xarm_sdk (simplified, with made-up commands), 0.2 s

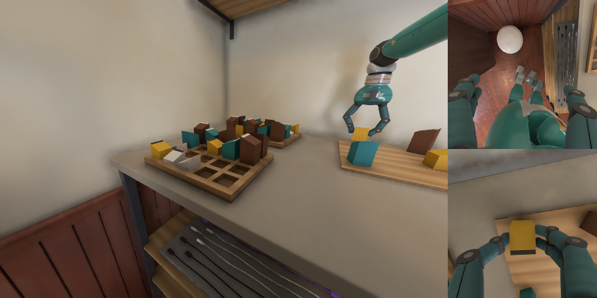R 439 -705 859, 0 0 -100, -92 -39 0, 34, tips 0 -25 145, 12 25 147, -12 25 146. L 299 165 1066, 1 0 -100, 32 -95 0, 126, tips 0 75 145, 12 -74 147, -12 -74 147. Base. Head -26 20. Camera 183 -41 976, 85 -41 -34, -44 -90 0
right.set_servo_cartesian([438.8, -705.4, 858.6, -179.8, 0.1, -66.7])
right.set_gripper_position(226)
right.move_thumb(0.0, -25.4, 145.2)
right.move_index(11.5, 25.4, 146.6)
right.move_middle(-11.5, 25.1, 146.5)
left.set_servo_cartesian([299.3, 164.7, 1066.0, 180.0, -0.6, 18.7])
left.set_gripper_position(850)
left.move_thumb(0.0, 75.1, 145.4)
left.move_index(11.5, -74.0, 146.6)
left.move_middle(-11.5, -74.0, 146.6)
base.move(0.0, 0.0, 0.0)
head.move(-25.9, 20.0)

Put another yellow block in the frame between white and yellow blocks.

right.set_servo_cartesian([442.5, -681.6, 885.6, -179.8, 0.1, -66.7])
right.set_gripper_position(127)
right.move_thumb(0.0, -16.0, 142.8)
right.move_index(11.5, 18.0, 145.1)
right.move_middle(-11.5, 17.5, 144.8)
left.set_servo_cartesian([298.9, 164.6, 1065.9, 180.0, -0.6, 18.7])
